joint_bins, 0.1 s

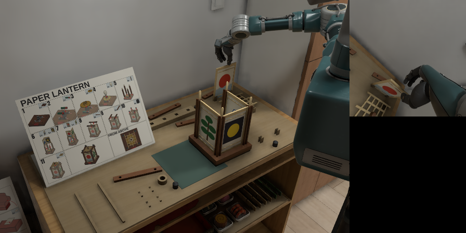R joints 114 81 -124 96 53 -63 50, 518 -524 203, -12 -24 -96, 89 -46 0, 24, tips 15 27 124, 23 66 125, 6 66 125, -10 41 66, -21 39 59. Torso joints 699. Base. Camera 50 780 881, 39 -71 -58, -88 -48 0

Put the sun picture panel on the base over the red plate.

126 129 128 128 127 130 130 63 128 128 128 128 128 128 128 128 128 128 128 128 128 128 128 128 128 128 128
